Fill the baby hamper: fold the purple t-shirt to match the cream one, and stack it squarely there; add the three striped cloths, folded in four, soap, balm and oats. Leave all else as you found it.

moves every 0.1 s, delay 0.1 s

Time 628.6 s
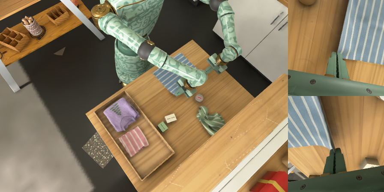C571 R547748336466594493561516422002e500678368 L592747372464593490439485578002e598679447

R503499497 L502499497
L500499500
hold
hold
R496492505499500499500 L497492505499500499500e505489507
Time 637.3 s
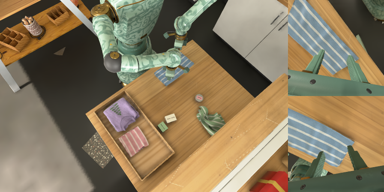C571 R537741367505599509478510403055e465669346 L549742404502597477529522593055e596648455

R513502507500514506500 L492502492503512495500
R513503507501513505500 L492502491503512495500
R513504508501513505500 L492503491503512496500
R513505509501514505505 L493503492503512496505
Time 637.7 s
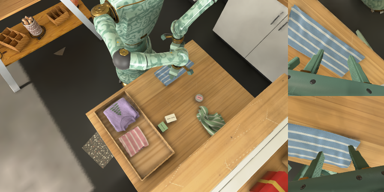C571 R543742369499600510458508410059e474669349 L545743401505598481546515588059e590647448

R514505509501514505500 L493504493503512495500
R513505509501513505500 L493504492503511495500
R512506510501513505500 L493505492503511495500
R511509510500513505500 L494507493502512496500
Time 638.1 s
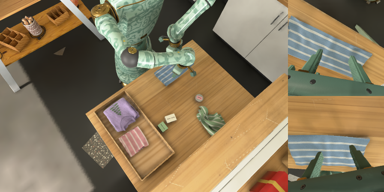C571 R549745373493599512440506420064e483672354 L542745397508599485561507579064e584647442

R511517511499513504500 L495515494502512497500
R509523512499512503503 L496520495502511497503
R505517508499507502500 L497514496501507498500
hold
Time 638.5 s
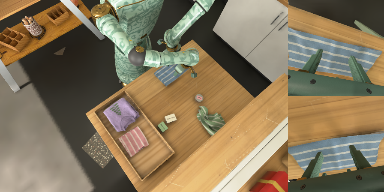C571 R553752378489598514426501433067e490677358 L540751394511599487574500567064e579651436

L500500501
hold
hold
hold
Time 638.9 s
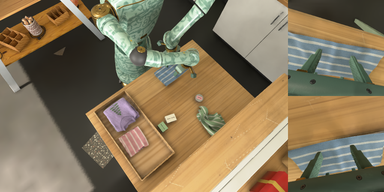C571 R554753378488598513424500435067e491678359 L540753394511598487576500565067e578652435

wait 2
R499500500
R499502500 L500501500
R500504500 L500503500
R500505501 L499505501
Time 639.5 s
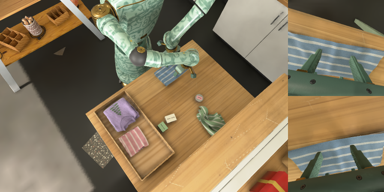C571 R553754378489598513424500434067e491678359 L540753394511598487576500565067e578652435

R499505501 L499505501
R499505501 L499505501
R500505500 L499505500
R500505500 L500505500
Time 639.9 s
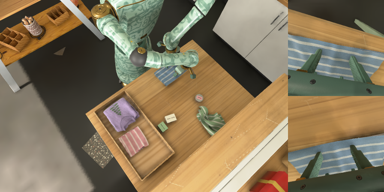C571 R553756378489598513425500434067e491680359 L540755394511598487576500566067e578653434

R499505501 L500504501
R499504501499500499497 L499504501
R500503501499500499509 L499503501500500500497
R500499500501500500500 L500499501500500500496
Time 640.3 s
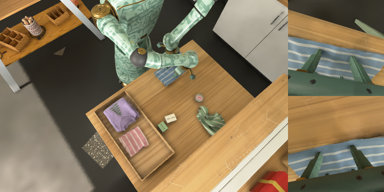C571 R553758378489599513424500434066e491681359 L540757394511598487575500566067e578655434

R499499500501500501500
hold
hold
hold
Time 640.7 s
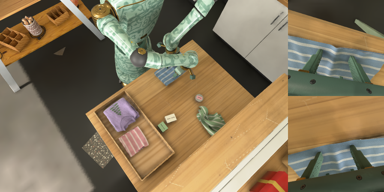C571 R553758378489598513424500434066e491681359 L540757394511598487575500566063e578654434

hold
R500500501 L499500500500500500503
R500502501 L499501500
R500504501 L500502500
R499504501 L500503500500501500500
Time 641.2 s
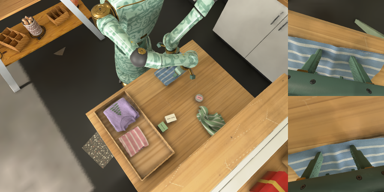C571 R553758378489598513424500435066e491681359 L540757394511598487575500566066e578655434

hold
hold
R499504501500500500492 L501503500501500500492
hold
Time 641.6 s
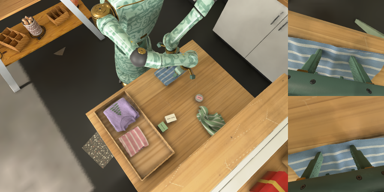C571 R553758378489599513424500435066e491681359 L540757394511598486576500565066e578655434

L500503500500500500497
R500504500501500500497
hold
R499503500
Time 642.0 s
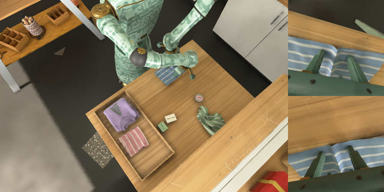C571 R553758378489599513424500435056e491681359 L540757394511598487576501565055e578655434

R499503500500500500493 L501503500501500499494
hold
R500504500 L501503501500500500497
hold
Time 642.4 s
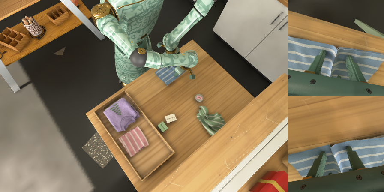C571 R553758378489599513424500435049e491681359 L540757394511599487576500565049e578655433

R500504500500500500490 L501503501500500500493
hold
hold
hold
R500503500501500500492 L501503500501499499491
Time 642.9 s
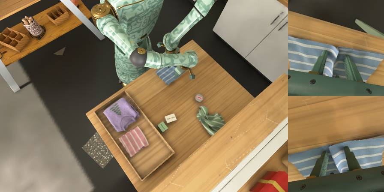C571 R553758378489599512424500435039e491681359 L540757394511598486576501565040e578655434

hold
R499504500 L501503500500500500500
hold
R499504501500500500491 L501503500500500500490
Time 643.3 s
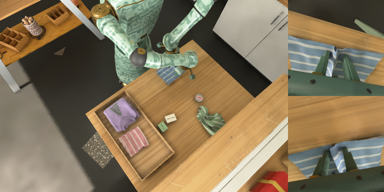C571 R553758378489599513424500435031e491681359 L540757394511598487576500565032e578655434

hold
hold
R500503500
R500504500501500501491 L500503500500500500492
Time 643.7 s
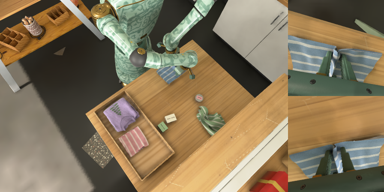C571 R553758378490599513424500435023e491681359 L540757394511598487576500565022e578655434

hold
hold
R499504501
R499504501500499500493 L501504500501500500493
R499504501500499500493 L501504500501500500493
